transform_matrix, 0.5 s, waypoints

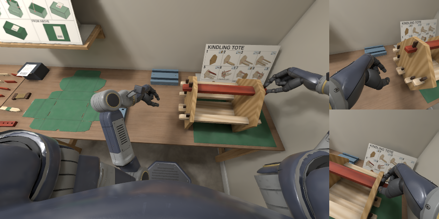R 451 -409 1149, 14 41 -90, 99 -2 14, 6, tips 15 31 125, 16 62 125, 6 44 74, -10 40 66, -21 39 59. L 405 57 1071, 0 -60 -80, -100 0 0, 8, tips 15 -30 124, 15 -63 125, 6 -44 74, -10 -40 66, -21 -39 59. Base. Head 4 60. Camera 99 2 1533, 50 3 -87, 6 -100 0
right matrix: -0.045 0.990 0.136 0.451 0.910 -0.016 0.415 -0.409 0.413 0.142 -0.900 1.149; gripper: 0.006; thumb: 0.015 0.031 0.125; index: 0.016 0.062 0.125; middle: 0.006 0.044 0.074; ring: -0.010 0.040 0.066; little: -0.021 0.039 0.059
left matrix: 0.004 -1.000 0.001 0.405 -0.797 -0.004 -0.603 0.057 0.603 0.001 -0.797 1.071; gripper: 0.008; thumb: 0.015 -0.030 0.124; index: 0.015 -0.063 0.125; middle: 0.006 -0.044 0.074; ring: -0.010 -0.040 0.066; little: -0.021 -0.039 0.059
base: 0.000 0.000 0.000
head: 0.061 1.048

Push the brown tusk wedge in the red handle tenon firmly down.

right matrix: -0.043 0.990 0.131 0.451 0.910 -0.015 0.415 -0.408 0.413 0.137 -0.900 1.141; gripper: 0.007; thumb: 0.015 0.032 0.125; index: 0.015 0.063 0.125
left matrix: 0.004 -1.000 0.001 0.406 -0.797 -0.004 -0.603 0.056 0.603 0.002 -0.797 1.071; thumb: 0.015 -0.031 0.124; ring: -0.010 -0.040 0.065
head: 0.058 1.047
